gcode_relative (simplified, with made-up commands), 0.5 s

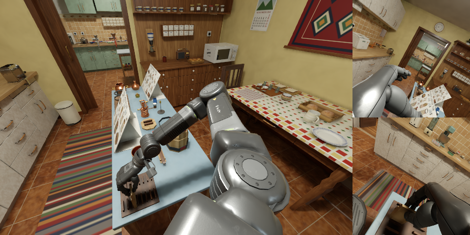R 340 -164 123, -9 12 -99, 54 84 5, 5, tips 15 35 125, 25 55 126, 6 56 126, -10 40 66, -21 40 59. L 498 12 527, 22 -93 -28, -96 -14 -26, 96, tips 15 12 123, 21 -106 124, 4 -106 125, -13 -107 122, -28 -104 102. Base. Head -55 37. Camera 43 -72 689, 46 -65 -60, -81 -58 0

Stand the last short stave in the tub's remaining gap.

T1 G91 G1 X0.5 Y-0.5 Z15.1 A0.0 B0.0 C0.0 S0.5
T1 M100 (thumb) 1.7 13.9 -4.5
T1 M100 (index) -1.9 -5.2 -2.8
T1 M100 (middle) -0.8 -1.8 -3.2
T1 M100 (ring) 0.0 0.0 -4.3
T1 M100 (little) 0.2 -0.1 -2.8
